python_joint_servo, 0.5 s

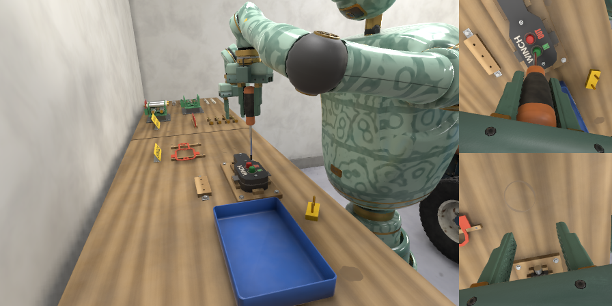R joints 123 71 -105 125 136 -111 -2, 400 -315 148, 0 0 -100, -100 -2 0, 50. L joints 108 10 -74 97 150 -135 10, 424 -6 227, 0 1 -100, -76 65 0, 29. Torso joints 274. Base. Camera 611 670 375, -17 -92 -35, -98 20 -5
right.servo_j([2.146, 1.242, -1.830, 2.183, 2.376, -1.942, -0.029])
right.gripper.move(0.050)
left.servo_j([1.879, 0.175, -1.292, 1.692, 2.622, -2.360, 0.166])
left.gripper.move(0.029)
torso.move(0.274)
base.move(0.000, 0.000, 0.000)

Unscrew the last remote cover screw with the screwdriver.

right.servo_j([2.142, 1.241, -1.832, 2.183, 2.371, -1.938, -0.030])
left.servo_j([1.857, 0.276, -1.275, 1.782, 2.647, -2.385, -0.942])
left.gripper.move(0.000)
torso.move(0.275)
